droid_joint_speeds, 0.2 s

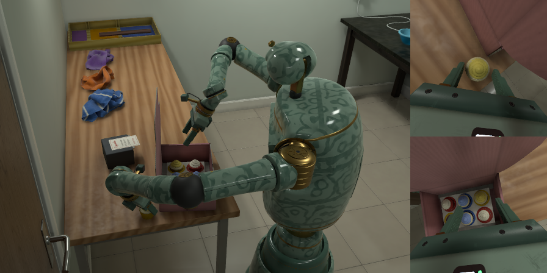R joints 117 36 -104 131 -139 88 60, 461 -94 175, 49 13 -86, 24 -97 -1, 74. L joints 102 33 -116 70 -71 79 -116, 552 172 45, -22 -42 -88, -90 45 1, 64. Torso joints 279. Base. Camera 190 1231 1083, 12 -82 -56, -99 -16 1

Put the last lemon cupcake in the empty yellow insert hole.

[0.00, 0.00, 0.00, 0.00, 0.00, 0.00, 0.00, 0.33, -0.08, 0.00, 0.03, 0.01, 0.02, -0.08, 0.01, 0.45, 0.000, 0.000, 0.000, 0.00]
